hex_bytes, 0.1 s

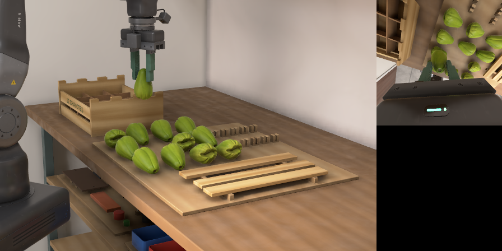R -115 318 1614, 0 100 -1, 82 -1 -57, 36. Camera 505, 0 27 96, 100 -1 0

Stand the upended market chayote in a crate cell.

8FB70780D81281670CB64
